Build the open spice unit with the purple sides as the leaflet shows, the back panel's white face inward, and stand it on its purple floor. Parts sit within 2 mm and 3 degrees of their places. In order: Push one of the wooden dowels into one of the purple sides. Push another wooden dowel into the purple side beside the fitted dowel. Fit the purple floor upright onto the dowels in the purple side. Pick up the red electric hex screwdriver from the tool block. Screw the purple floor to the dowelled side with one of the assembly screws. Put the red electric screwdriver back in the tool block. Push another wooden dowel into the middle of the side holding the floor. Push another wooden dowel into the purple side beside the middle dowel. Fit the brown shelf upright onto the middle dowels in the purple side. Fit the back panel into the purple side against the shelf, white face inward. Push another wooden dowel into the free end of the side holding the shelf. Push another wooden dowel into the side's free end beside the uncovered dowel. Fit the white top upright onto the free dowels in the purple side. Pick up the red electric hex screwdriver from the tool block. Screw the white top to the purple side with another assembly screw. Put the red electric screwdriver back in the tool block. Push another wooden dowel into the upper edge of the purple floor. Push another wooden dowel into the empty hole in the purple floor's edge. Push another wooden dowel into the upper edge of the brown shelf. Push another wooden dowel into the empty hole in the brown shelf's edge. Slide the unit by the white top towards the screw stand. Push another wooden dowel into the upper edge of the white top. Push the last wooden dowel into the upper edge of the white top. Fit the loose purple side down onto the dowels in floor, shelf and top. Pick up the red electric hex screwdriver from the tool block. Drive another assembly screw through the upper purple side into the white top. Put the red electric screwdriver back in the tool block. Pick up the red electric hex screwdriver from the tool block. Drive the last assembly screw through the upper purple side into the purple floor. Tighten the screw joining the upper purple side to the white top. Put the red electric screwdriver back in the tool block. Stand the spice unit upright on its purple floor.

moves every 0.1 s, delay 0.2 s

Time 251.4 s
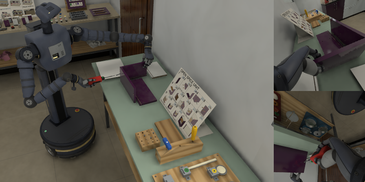C539 R418792635593500536489595528027t515526623i522562624m501574626r487572621l472566609e311797580 L514782679468594486461500592020t516471624i523435625m506437625r490460566l479461560e451748739

Li500504500m500500499
R501499500 Li500504500m500500499
R502500501 Li500505500
R503500501 Lt501489497i499504498m500505498r500500499
R502499501 Lt503469488i498513495m499514494r500500497l500499498
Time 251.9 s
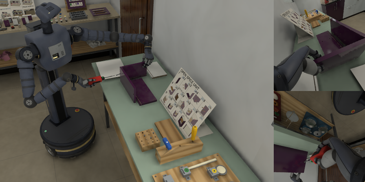C539 R418792635593500536489595528027t515526623i522562624m501574626r487572621l472566609e311797580 L514782679468594486461500592015t515470625i524440625m506440625r490460566l479461560e451748739

R502498501 Lt506454474i496521489m498521488l501500497
Lt507451469i495524487m498523486r500500497l501500497
Lt507452470i495525487m498524486r500500497l501499497
Lr500500497l501500498
Lr500500497l500500498
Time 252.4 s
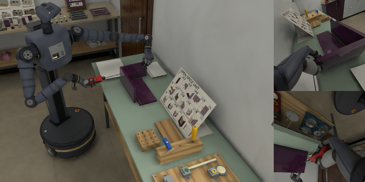C539 R419792635593500536489595528027t515526623i522562624m501574626r487572621l472566609e312797581 L514782679468594486461500592009t515466624i523442625m508442624r490460563l479461557e451748739

Lr500500497l500500498
hold
Lr500499497l500499498
hold
hold
R500501500 Lr499499499l500499499
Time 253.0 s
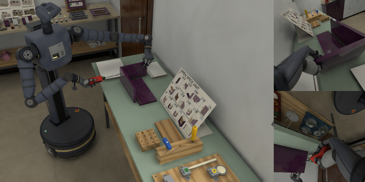C539 R419792635593500536489595528027t515526623i522562624m501574626r487572621l472566609e312797581 L514782679468594486461500592009t515466624i524442625m506442625r491459558l479460553e451748739

hold
R501501500
R502500500 Lr500499499l500499499
R502499501
R502499501
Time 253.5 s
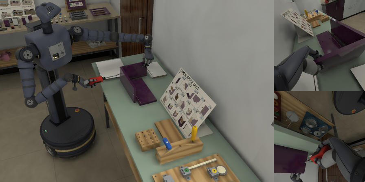C539 R420793635593500536489595528027t515526623i522562624m501574626r487572621l472566609e312797581 L514782679468594486461500592009t515466624i524442625m506442625r490458557l478458552e451748739

R502499501
R502499501
hold
hold
hold
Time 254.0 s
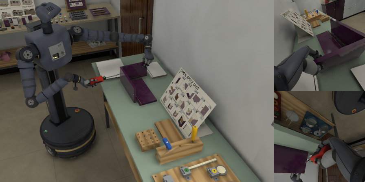C539 R421793635593500536489595528027t515526623i522562624m501574626r487572621l472566609e314797581 L515782679468594486461500592009t515466624i524442625m506442625r490457556l478458551e451748739

hold
L499500500
R500498501
L499500499
R501498501500500499500
L498500499
hold
R500498500 L498501499
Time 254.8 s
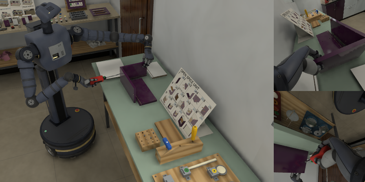C539 R421792636593500536489595528027t515526623i522562624m501574626r487572621l472566609e314797582 L514782679468594486461500592009t515466624i524442625m506442625r490457556l478458551e451748739

R500498501
R501498501 L499501499500501501500
L499501499
L499501498
R501498501
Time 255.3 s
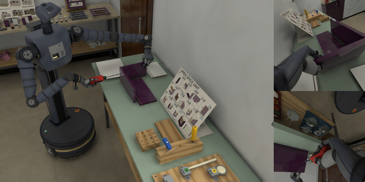C539 R421792636593500536490595528027t515526623i522562624m501574626r487572621l472566609e315797582 L514782679468594486461500592009t515466624i524442625m506442625r490457556l478458551e451749739

R501498501
hold
hold
R501497501
R502496502500501501500 L498501499
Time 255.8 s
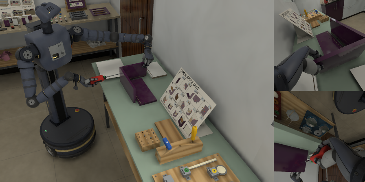C539 R421792636593500536490595528027t515526623i522562624m501574626r487572621l472566609e315797582 L514782679467594486461500592009t515466624i524442625m506442625r490457556l478458551e451749739

R502495503
R503495503501501501500 L498501498t508453470i494526486r500499500
R504496502501501500500
R504497502
R504498503i498484493l501498500
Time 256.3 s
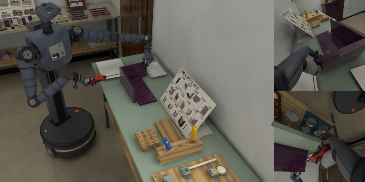C539 R421790637594502535488595528027t513526623i522562624m501575626r487573621l471567609e316797582 L514782678468594486461500592009t515466624i524442625m506442625r490457556l478458551e451749739

R505498503
L497502498
R505498502
R505498502t509544478r501489497l501499500
R505498502
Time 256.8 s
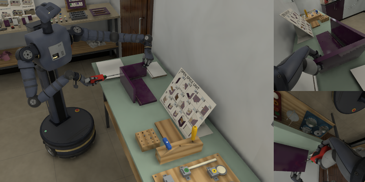C539 R422790637594502534488595527027t512526623i523561623m502575626r488574621l471567610e317798583 L514782678468594486461500592009t514466624i524442625m506442625r490457556l478458551e451749739

R505498502
hold
Rt512544478i497485494r501488497l500499499
hold
hold
